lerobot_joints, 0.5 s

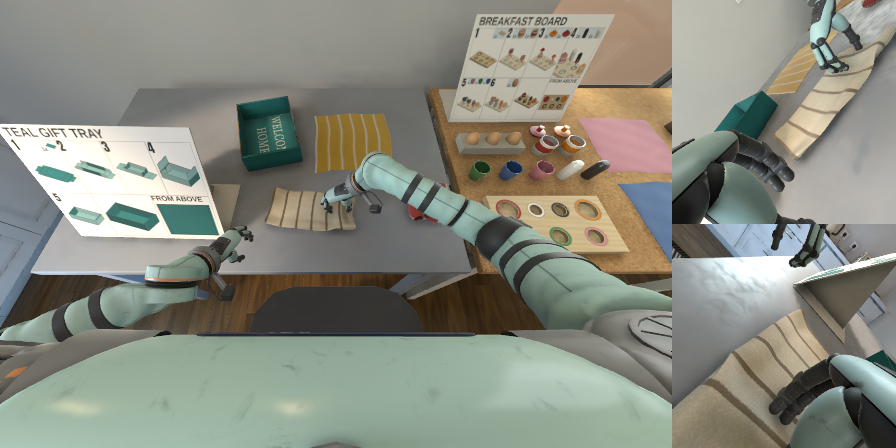R joints 42 25 -51 86 87 -70 -21, 423 2 813, 1 2 -100, 4 100 2, 41, tips 12 1 104, 18 53 105, 4 54 105. L joints -9 67 -38 142 11 -60 77, 286 234 857, 17 -5 -98, -95 26 -18, 36, tips 13 -15 104, 18 -64 105, 3 -64 105. Torso joints 296. Base. Head 0 60. Camera 93 1 1403, 43 0 -90, 0 -100 0
{"right_j1.pos": 42.4, "right_j2.pos": 25.1, "right_j3.pos": -51.4, "right_j4.pos": 85.7, "right_j5.pos": 87.4, "right_j6.pos": -69.5, "right_j7.pos": -21.0, "right_grip.pos": 50, "right_thumb_x.pos": 12.3, "right_thumb_y.pos": 0.5, "right_thumb_z.pos": 104.1, "right_index_x.pos": 17.7, "right_index_y.pos": 53.2, "right_index_z.pos": 105.4, "right_middle_x.pos": 3.6, "right_middle_y.pos": 54.2, "right_middle_z.pos": 105.4, "left_j1.pos": -8.9, "left_j2.pos": 66.9, "left_j3.pos": -37.6, "left_j4.pos": 142.0, "left_j5.pos": 11.5, "left_j6.pos": -60.1, "left_j7.pos": 77.5, "left_grip.pos": 44, "left_thumb_x.pos": 12.7, "left_thumb_y.pos": -15.3, "left_thumb_z.pos": 104.4, "left_index_x.pos": 17.9, "left_index_y.pos": -63.6, "left_index_z.pos": 105.0, "left_middle_x.pos": 3.4, "left_middle_y.pos": -63.7, "left_middle_z.pos": 105.1, "t1.pos": 296.2, "forward.pos": 0.0, "left.pos": 0.0, "turn_left.pos": 0.0, "pan.pos": 0.0, "tilt.pos": 60.3}

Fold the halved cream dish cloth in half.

{"right_j1.pos": 42.1, "right_j2.pos": 24.3, "right_j3.pos": -51.4, "right_j4.pos": 84.6, "right_j5.pos": 87.2, "right_j6.pos": -68.8, "right_j7.pos": -22.0, "right_grip.pos": 36, "right_thumb_x.pos": 13.1, "right_thumb_y.pos": 3.2, "right_thumb_z.pos": 104.2, "right_index_x.pos": 17.7, "right_index_y.pos": 43.7, "right_index_z.pos": 105.5, "right_middle_x.pos": 3.6, "right_middle_y.pos": 45.0, "right_middle_z.pos": 105.4, "left_j1.pos": -8.8, "left_j2.pos": 66.9, "left_j3.pos": -37.6, "left_j4.pos": 142.0, "left_j5.pos": 11.6, "left_j6.pos": -60.1, "left_j7.pos": 77.5, "left_grip.pos": 45, "left_thumb_x.pos": 12.9, "left_thumb_y.pos": -15.3, "left_thumb_z.pos": 104.4, "left_index_x.pos": 17.9, "left_index_y.pos": -63.7, "left_index_z.pos": 105.0, "left_middle_x.pos": 3.5, "left_middle_y.pos": -63.8, "left_middle_z.pos": 105.0, "t1.pos": 296.0, "forward.pos": 0.1, "left.pos": 0.2, "turn_left.pos": 0.0, "pan.pos": 0.0, "tilt.pos": 60.3}
